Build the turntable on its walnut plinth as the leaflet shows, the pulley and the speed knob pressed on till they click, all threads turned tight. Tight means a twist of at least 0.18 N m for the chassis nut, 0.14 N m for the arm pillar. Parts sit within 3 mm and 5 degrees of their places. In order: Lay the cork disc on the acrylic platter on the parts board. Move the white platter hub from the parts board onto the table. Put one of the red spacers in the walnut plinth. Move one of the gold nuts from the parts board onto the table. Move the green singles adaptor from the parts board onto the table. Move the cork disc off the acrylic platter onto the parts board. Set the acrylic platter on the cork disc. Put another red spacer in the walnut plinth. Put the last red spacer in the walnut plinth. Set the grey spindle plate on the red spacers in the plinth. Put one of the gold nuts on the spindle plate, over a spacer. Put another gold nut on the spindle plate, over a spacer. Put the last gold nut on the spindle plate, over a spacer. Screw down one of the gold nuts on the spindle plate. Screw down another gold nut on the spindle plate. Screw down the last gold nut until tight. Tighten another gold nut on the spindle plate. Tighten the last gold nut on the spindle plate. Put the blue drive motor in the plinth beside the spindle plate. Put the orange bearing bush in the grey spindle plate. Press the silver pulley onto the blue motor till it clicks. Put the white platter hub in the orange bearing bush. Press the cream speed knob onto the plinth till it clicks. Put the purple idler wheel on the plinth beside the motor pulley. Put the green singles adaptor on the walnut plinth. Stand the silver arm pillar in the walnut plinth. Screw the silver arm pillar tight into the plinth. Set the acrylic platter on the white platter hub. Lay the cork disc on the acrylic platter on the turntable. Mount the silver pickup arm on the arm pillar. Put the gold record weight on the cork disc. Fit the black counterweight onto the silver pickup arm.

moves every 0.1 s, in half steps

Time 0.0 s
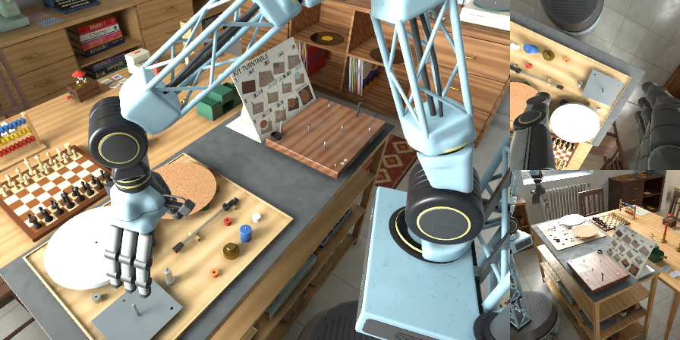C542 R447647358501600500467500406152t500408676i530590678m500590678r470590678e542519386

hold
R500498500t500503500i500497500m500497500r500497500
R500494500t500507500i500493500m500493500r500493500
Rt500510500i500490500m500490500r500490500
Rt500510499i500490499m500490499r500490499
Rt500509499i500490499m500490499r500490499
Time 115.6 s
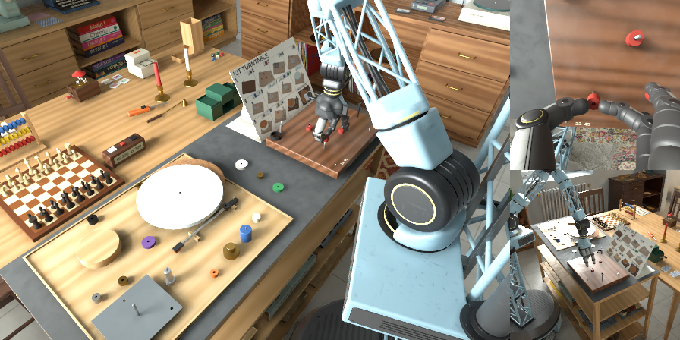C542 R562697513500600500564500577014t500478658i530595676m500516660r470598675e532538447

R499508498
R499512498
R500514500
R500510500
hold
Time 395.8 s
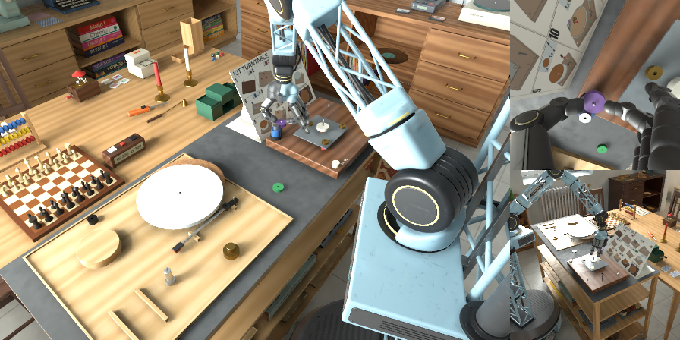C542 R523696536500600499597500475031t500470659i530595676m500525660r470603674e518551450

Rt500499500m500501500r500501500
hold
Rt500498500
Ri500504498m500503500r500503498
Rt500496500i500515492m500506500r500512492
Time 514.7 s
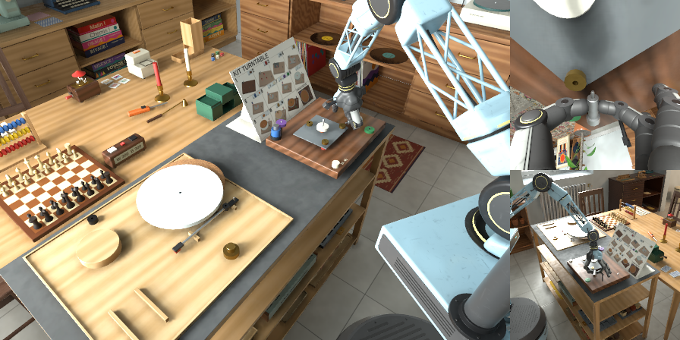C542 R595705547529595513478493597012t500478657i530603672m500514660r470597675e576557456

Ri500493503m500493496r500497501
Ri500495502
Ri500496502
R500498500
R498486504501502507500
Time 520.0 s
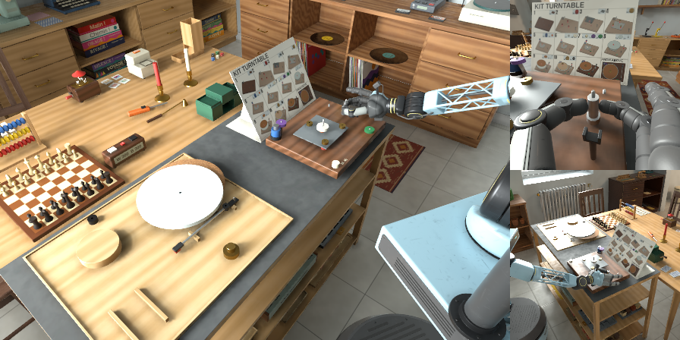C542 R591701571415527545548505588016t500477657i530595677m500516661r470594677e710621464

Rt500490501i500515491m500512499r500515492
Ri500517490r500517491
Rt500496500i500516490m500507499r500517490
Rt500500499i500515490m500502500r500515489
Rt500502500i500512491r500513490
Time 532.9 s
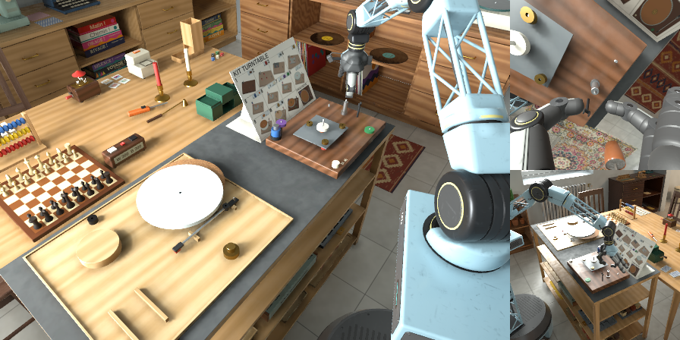C542 R592684570500600499517501599034t500470658i530622659m500527660r470625657e604559469

R533498490 B517500500
R534498488 B517500500
R531500488 B517500500
R531500488 B517500500
R531500488 B517500500
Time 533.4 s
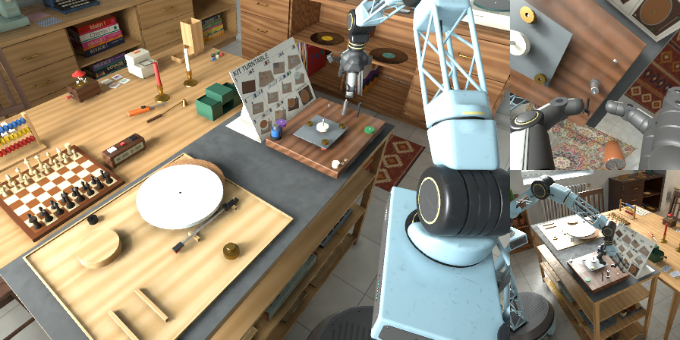C542 R592684570500600499517501599034t500470658i530622659m500527660r470625657e600557470

R531498488 B516500500
R529498488 B515500500
R527500489 B515500500
R527500492 B514500500
R524500491 B513500500
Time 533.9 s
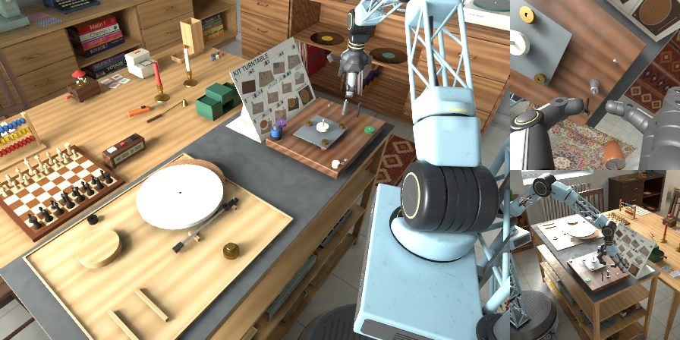C542 R592684570500600500517500599034t500470658i530622659m500527660r470625657e596554472

R523500490 B512500500
R519500492 B511500500
R516500495 B509500500
R516498495 B508500500
R513498494 B507500500
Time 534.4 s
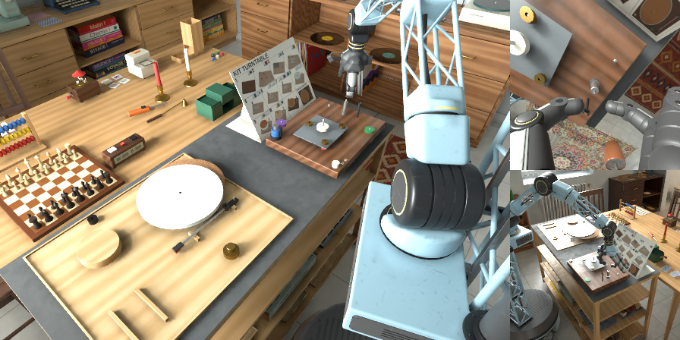C542 R592684570500600499517501599034t500470658i530622659m500527660r470625657e593553472

R509498495 B505500500
R505500496 B503500500
B502500500
R502500499
hold
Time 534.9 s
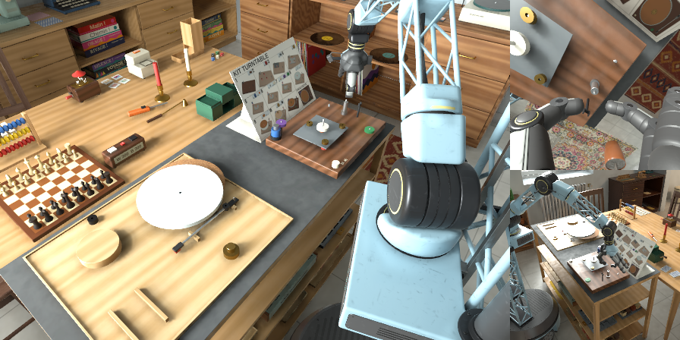C542 R592684570500600499517501599034t500470658i530622659m500527660r470625657e592553473

hold
hold
hold
R497526500t500499500m500501500
R496552498
R496564498
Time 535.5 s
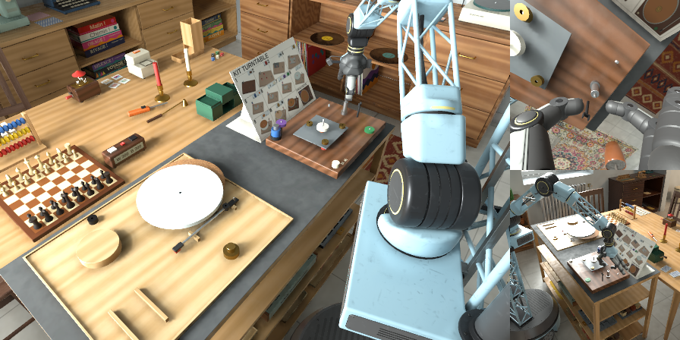C542 R592689570500600499517501599035t500470658i530622659m500528660r470625657e592555474

R500560500
R502556499
R500554500
R499532498
R499510498
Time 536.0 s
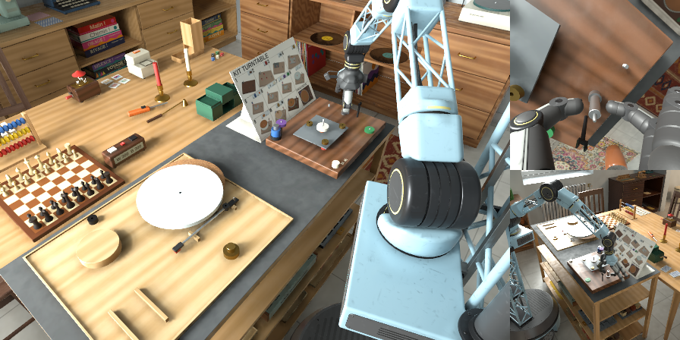C542 R591703570500600499517501599035t500469658i530622659m500528660r470625657e592563479

R500498500
hold
hold
hold
hold
R500496500
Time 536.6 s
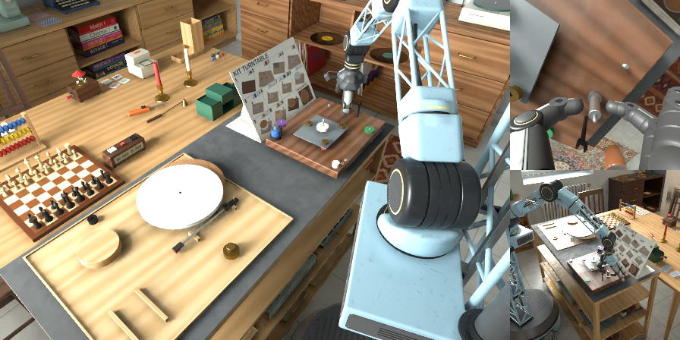C542 R591703570500600499517501599035t500469658i530622659m500528660r470625657e592562479

hold
R500498500
hold
hold
Rt500504500i500503498m500496500
Rt500506500m500495500
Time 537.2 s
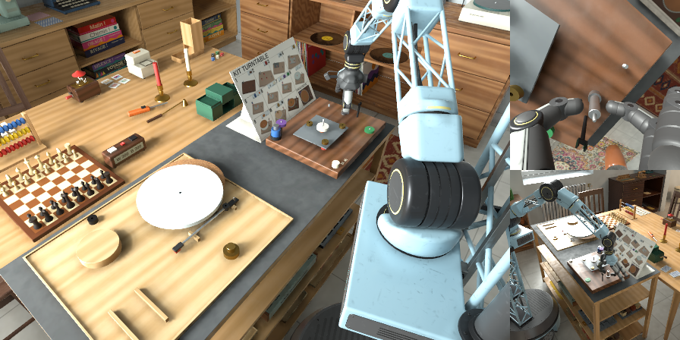C542 R591703570500600499517501599034t500470658i530623659m500527660r470625657e592562479

Rm500495500
Rm500495500
Rt500503500m500495500
Rm500495500
Rt500503500m500495500
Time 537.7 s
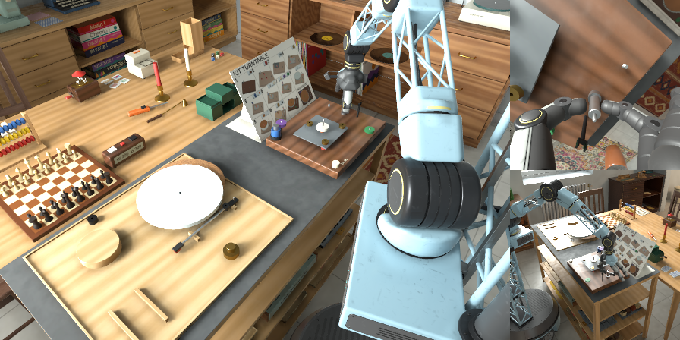C542 R591703570500600499517501599021t500476658i530624657m500520660r470625657e592562479

Rt500504500m500495500
Rt500504500m500494500
Rt500500499m500499499
Rt500502497i500498502m500494496r500498502
Rt500506496i500493506m500488493r500495505
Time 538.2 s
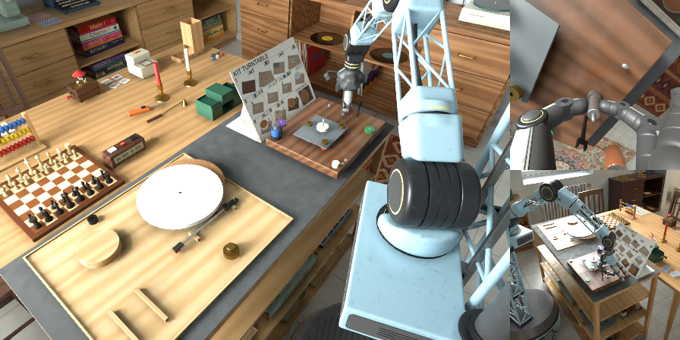C542 R591703570500600499517501599015t500478658i530624657m500516660r470624657e592562479

Rt500509495i500493506m500485491r500493506
Ri500492506m500486493r500492506
Rt500509496i500492506m500486493r500492506
Ri500492506r500492506
Ri500492505r500492505
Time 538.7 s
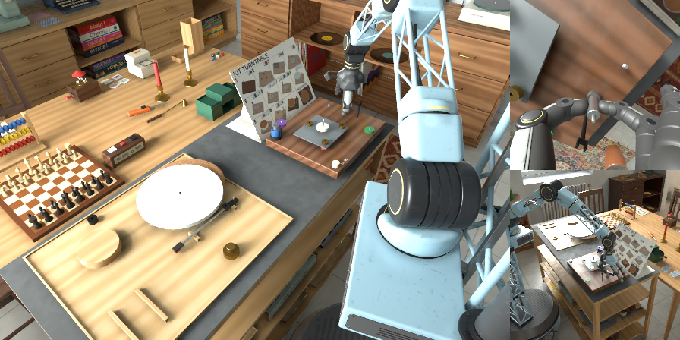C542 R591703570500600499517501599012t500479657i530613667m500514660r470613666e592562479

Ri500492505r500492505
Ri500492505r500492505
R500490500i500492505r500492505
R498474501i500492504r500492505
R492466509
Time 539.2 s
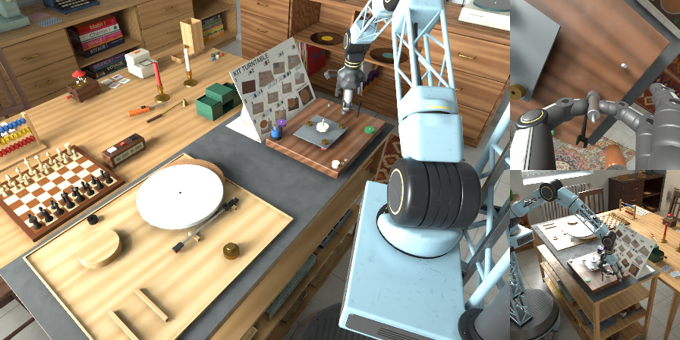C542 R591700570500600499517501599012t500479657i530600674m500514660r470601674e591561478

R479474522
R468488533i500497501m500485492r500499500
R462496540
R461498541500498500500
R461500541r500498501
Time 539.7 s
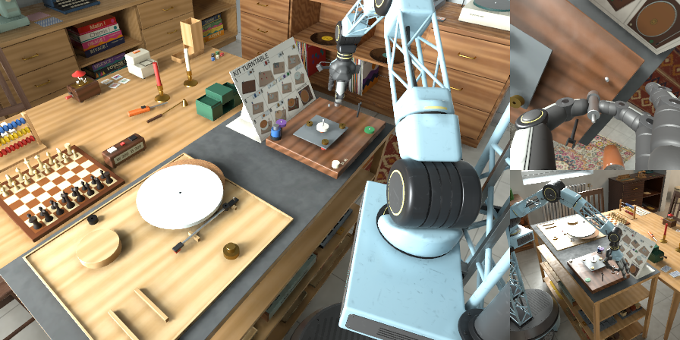C542 R584697577500600499517501599012t500479657i530595676m500514660r470598675e587566481

R466506537
R472510529
R482510519
hold
hold
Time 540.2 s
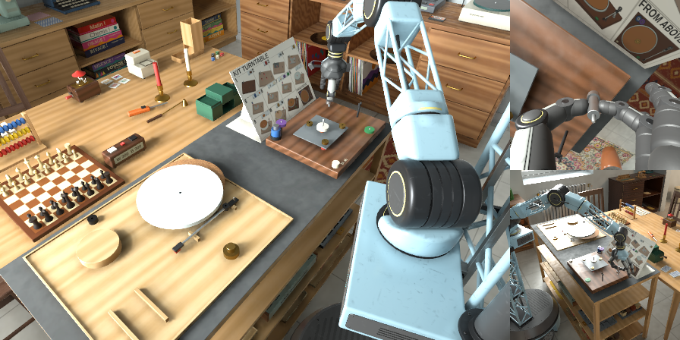C542 R577699585500600499516501599012t500479657i530595676m500514660r470596676e583573485

hold
hold
R500504500
R503508500
R503512500
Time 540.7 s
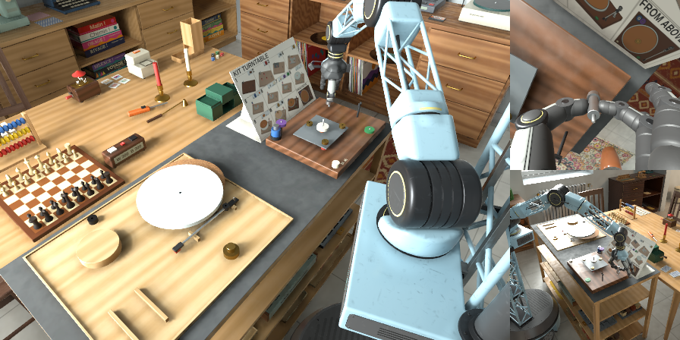C542 R577700585500600499516501599012t500479657i530595676m500514660r470596676e583573485

R500512500
R499508498
hold
hold
R500498500e507500499
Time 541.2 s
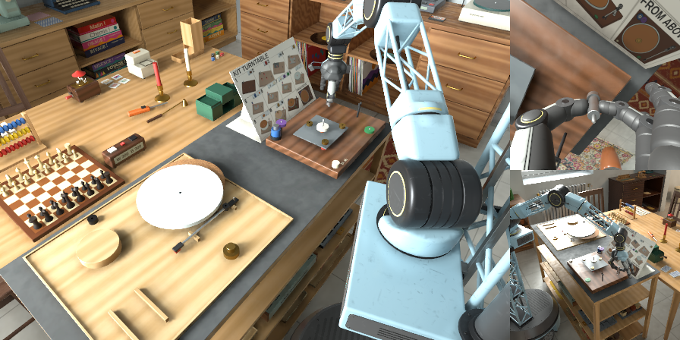C542 R578700585500600500516500599012t500479657i530595676m500514659r470596676e583574486

R500492500
R502492499
hold
hold
hold
R497500500
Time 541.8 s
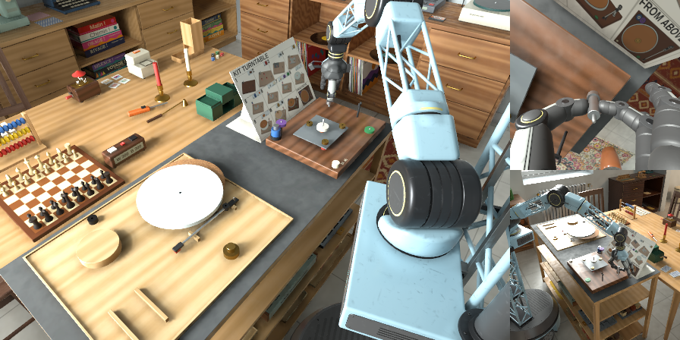C542 R578699585500600499516501599012t500479657i530595676m500514660r470596676e584573485

R496500501
R496506501
R499512498
hold
hold
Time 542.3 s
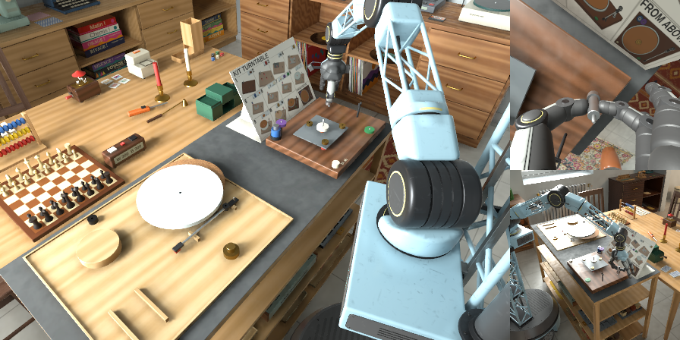C542 R577700585500600500516500599012t500479657i530595676m500514659r470596676e584574486

R500506500
hold
R500504500
R502498499
R502492499
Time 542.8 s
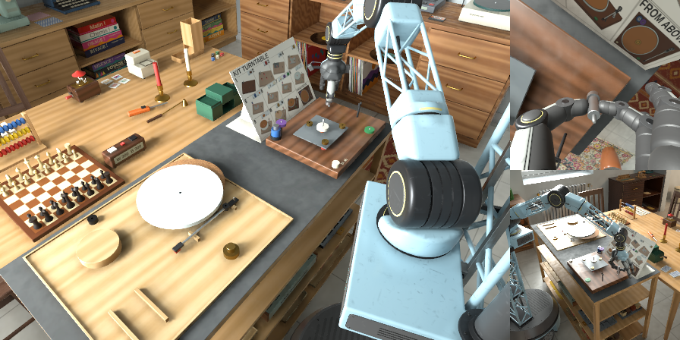C542 R577700586500600499516501599012t500479657i530595676m500514659r470596676e584574486

R500492500
R499494498
R499498498
hold
hold
R500500500
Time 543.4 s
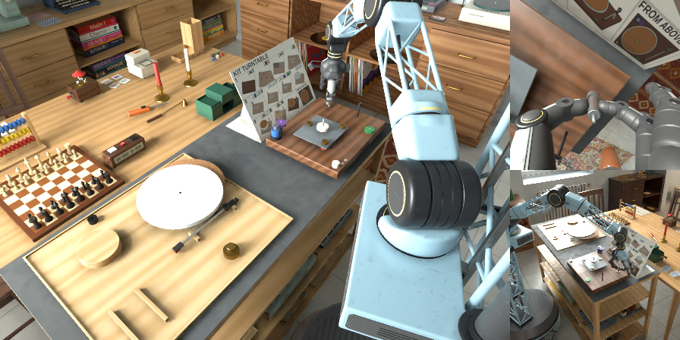C542 R577699585500600499516501599012t500479657i530595676m500514660r470596676e584573485

R498502501
R498508501
R500512500
hold
R500506497
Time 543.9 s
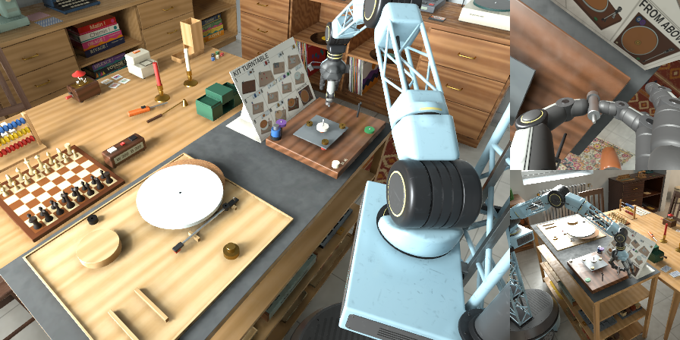C542 R577700586500600500516500599012t500479657i530595676m500514659r470596676e583574486

hold
hold
R500498500
R500492500t500508498m500485491r500499500
R500492500
hold
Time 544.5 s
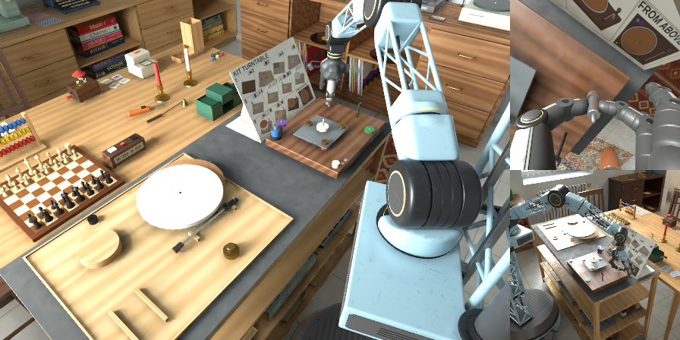C542 R577699586500600499516501599012t500479657i530595676m500514660r470595676e583574485

hold
hold
R503500498
R506502498
R506506498
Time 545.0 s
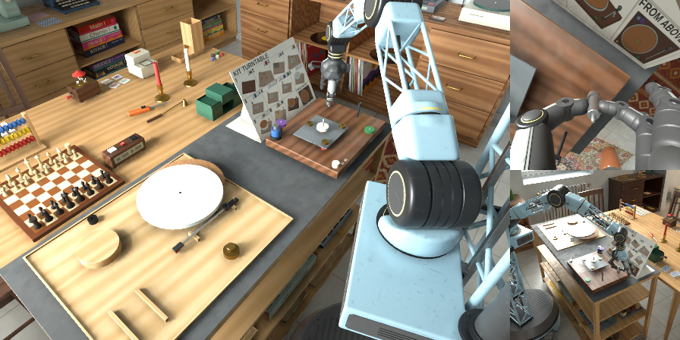C542 R578700586500600499516501599012t500479658i530595676m500514660r470595676e584573485

R502510499
R500508500
hold
hold
hold
R499502498
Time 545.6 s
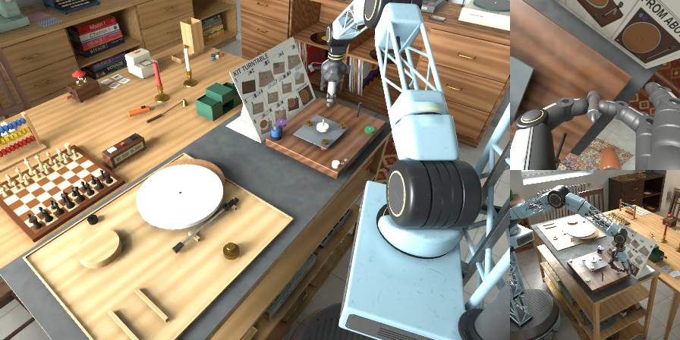C542 R578701586500600499516501599012t500479658i530595676m500514660r470595676e584574486

hold
R500502500
hold
hold
hold
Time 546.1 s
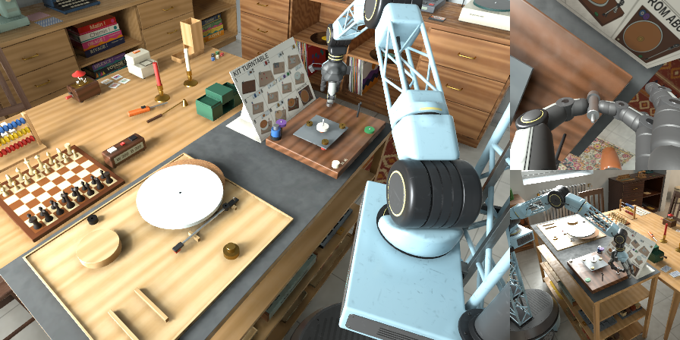C542 R578702585500600499516501599012t500479658i530595676m500514659r470595676e584575486

Rt500510495m500483490
R497498500500506500500t500513493m500479487
R500498500500538500500m500479486
R501498502500574500500t500514493m500478486
R503498500500592500500
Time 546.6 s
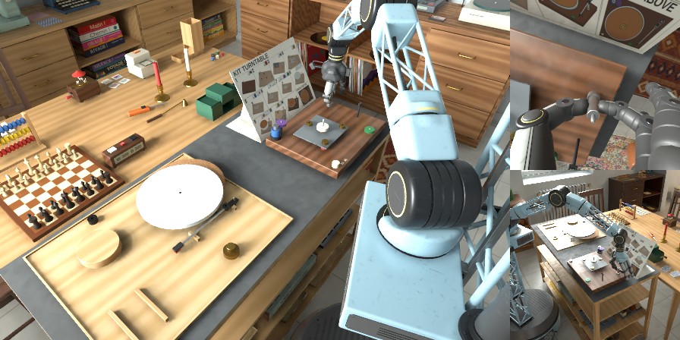C542 R578702585500600499550501587011t500479658i530595676m500514659r470595676e581574486

R503498500500596500500
R503498500499596498500e469502499
R502498499499596498500
R502498499500594500500
R502498499502594499500
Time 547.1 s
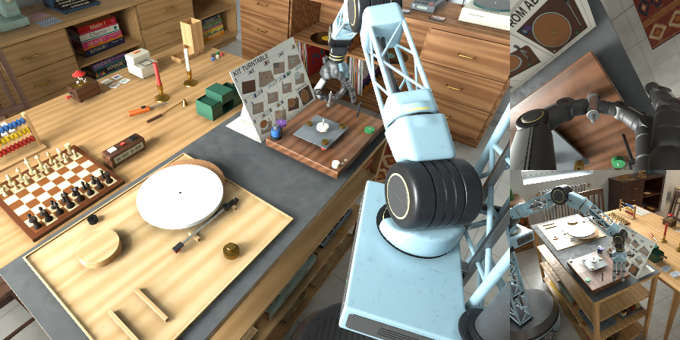C542 R579702585500600500599500516011t500479658i530595676m500514659r470595676e573575486

R503498498500592500500
R502498499500564500500
R503498500500526500500
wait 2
Rt500509496m500486492
Rt500501499m500497499
Rt500499500m500500501
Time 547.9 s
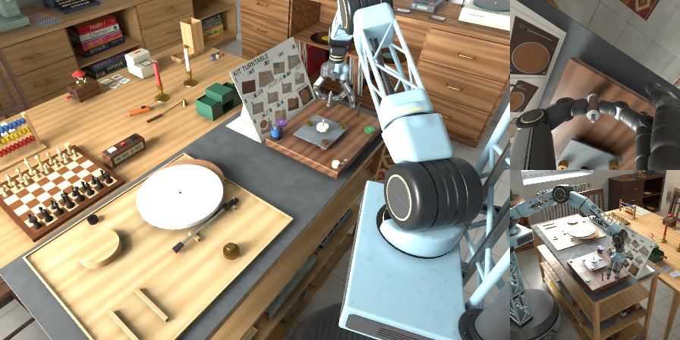C542 R579701585500600500598500478014t500478658i530595676m500515660r470595676e567575485

Rm500501500
Rt500500499
Rt500500499m500501499
Rt500496499m500504499
Rt500493501i500513493m500508500r500514493
Rt500494500i500517491r500517491
Rt500497500i500517490r500520487
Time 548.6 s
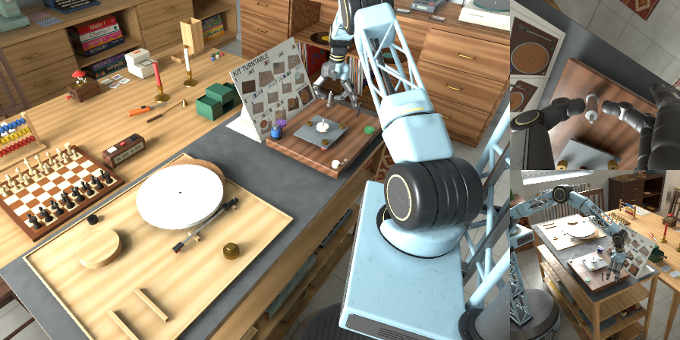C542 R579701585500600500598500478027t500472658i530605671m500522660r470606671e568575485

Rt500501499i500515490r500515490
Rt500503500i500513490r500513490
R499500498500486500500i500510492
R496500498500450500500r500504496
R496500498500420500500r500502498
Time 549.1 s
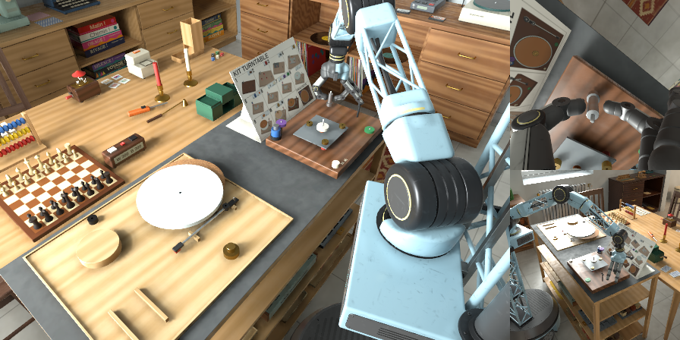C542 R579702585500600500600500494027t500473658i530623658m500524660r470623658e569575485

R498500497500408500500e537494502
R499500498500406500500r500501499
R500500500500406500500
R498500501500406500500
R500500500498406501500
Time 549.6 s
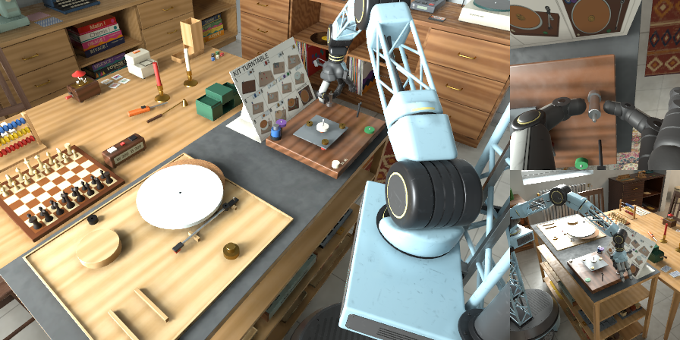C542 R578702585500600500568500573027t500474658i530624657m500524660r470624657e578574485

R500498500498406501500
R500500500500406500500
R499500498500406500500e538502500
R499500498500408500500
R502498499500408500500
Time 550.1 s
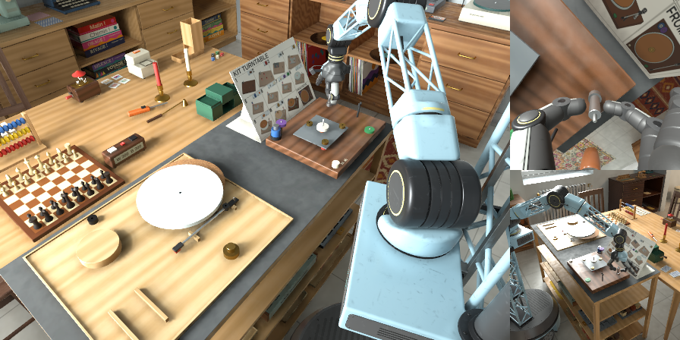C542 R578702585501600499487501599027t500474658i530624657m500524660r470624657e587574486

R497500500498406501500
R499500498498406501500
R502500499500408500500
R500498500500408500500
R500500500500406500500e537512502
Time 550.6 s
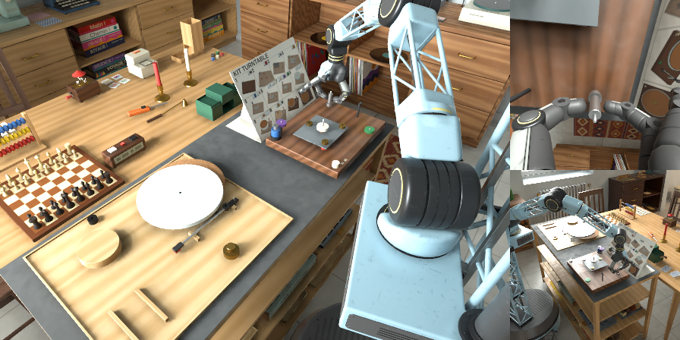C542 R578702585501600499416501554027t500474658i530624657m500524660r470624657e595576486

R500500500500406500500
R502500499500408500500
R499500498500410500500
R499502498498410501500
R502500499498410501500
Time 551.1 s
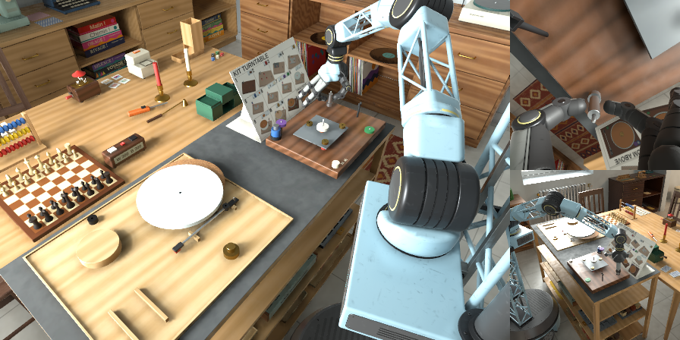C542 R578702584501600499404500471027t500474658i530624657m500524660r470624657e604579486

R500498500500410500500e533516500
R499498498500412500500
R500500497500412500500
R502500499500410500500
R500500500500410500500
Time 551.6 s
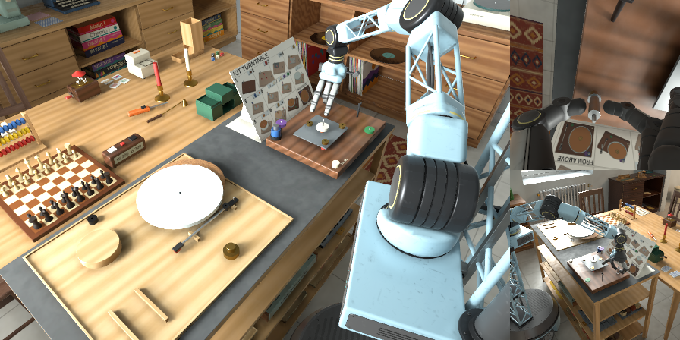C542 R578702584501600500458500409027t500474658i530624657m500524660r470624657e611583486

R500500500500424500500
R500500500500460500500
hold
R499500498500500500500
hold
hold
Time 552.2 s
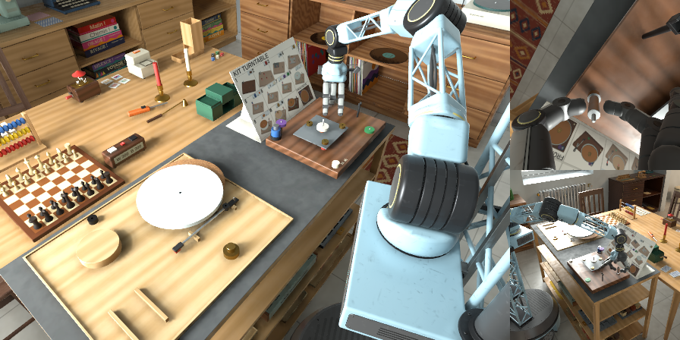C542 R578702584501600500492500400027t500474658i530624657m500524660r470624657e614585486

Rt500503500m500497500
Rt500505500m500495500
Rm500495500
Rt500504500m500495500
Rt500503500m500495500
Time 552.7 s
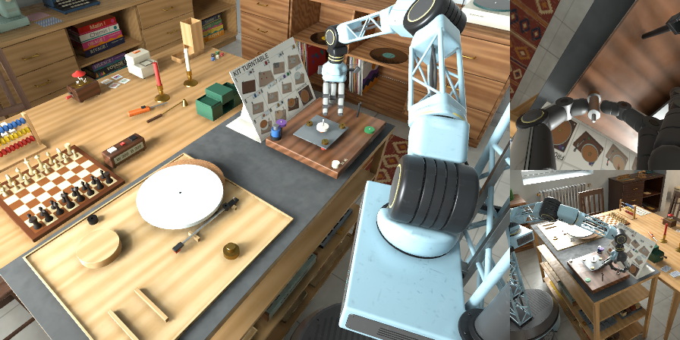C542 R578702584501600500491500400016t500478658i530624657m500518660r470624657e614585486

Rt500498500m500495500
Rt500500499m500498499
Rt500506496i500496503m500491494r500496504
Rt500512494i500493506m500483490r500493506
Rt500514493i500492506m500480488r500493506
R500498500500514500500i500492506r500492506e504502499
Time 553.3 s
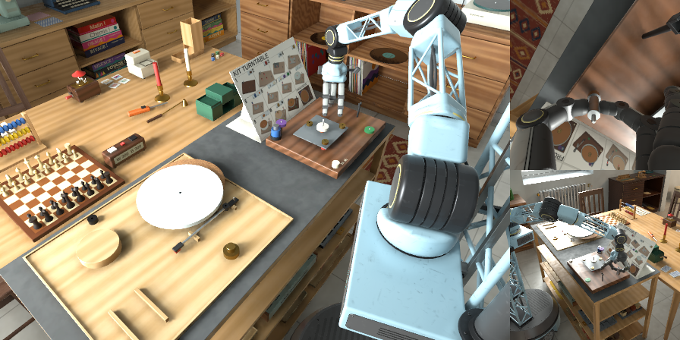C542 R578702584501600500490500400012t500480657i530617663m500515659r470618663e614585486

R500498500500548500500t500513493i500492506m500479488r500492506
R500498500500578500500i500492505r500492506
R500498500500590500500i500492505r500492505
R500498500500590500500i500492505r500492505
R500498500502590499500i500492505r500492505
